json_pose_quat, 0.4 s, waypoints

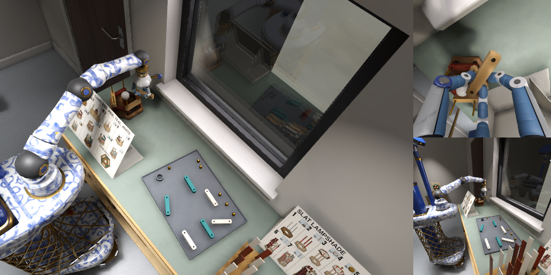R 681 134 178, 0 0 -100, -84 -54 -1, 22, tips 0 -22 147, 15 10 145, -14 10 145. Base. Camera 57 -732 1423, 47 30 -83, 71 -69 15
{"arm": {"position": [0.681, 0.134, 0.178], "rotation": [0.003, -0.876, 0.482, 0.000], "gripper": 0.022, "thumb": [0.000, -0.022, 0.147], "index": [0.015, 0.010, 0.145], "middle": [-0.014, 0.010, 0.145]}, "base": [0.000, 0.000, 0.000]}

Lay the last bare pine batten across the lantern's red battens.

{"arm": {"position": [0.681, 0.133, 0.179], "gripper": 0.007, "thumb": [0.000, -0.016, 0.144], "index": [0.014, 0.007, 0.144], "middle": [-0.013, 0.007, 0.143]}, "base": [0.001, 0.084, 0.001]}
